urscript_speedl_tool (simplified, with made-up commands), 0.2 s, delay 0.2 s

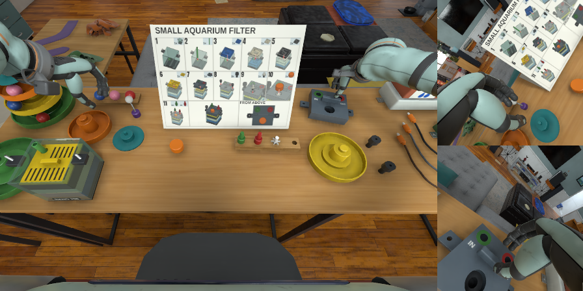R 386 457 508, 0 100 0, 26 0 97, 30, tips 12 18 104, 20 60 105, 6 61 105. L -266 312 325, 0 100 0, -29 0 -96, 24, tips 13 -21 105, 20 -58 105, 5 -58 105. Base. Head 0 54. Camera 543, 0 84 54, 100 0 0

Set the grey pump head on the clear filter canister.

right: speedl(in_tool([0.002, 0.000, 0.056, 0.00, 0.00, 0.00]), a=5)
right: rq_move(159)
right: set_thumb([0.000, 0.000, 0.000])
right: set_index([0.000, 0.000, 0.000])
right: set_middle([0.000, 0.000, 0.000])
left: speedl(in_tool([0.000, 0.000, 0.000, 0.00, 0.00, 0.00]), a=5)
left: rq_move(177)
left: set_thumb([0.000, 0.000, 0.000])
left: set_index([0.000, 0.000, 0.000])
left: set_middle([0.000, 0.000, 0.000])
set_base([0.000, 0.000, 0.00])
set_head([0.00, 0.00])
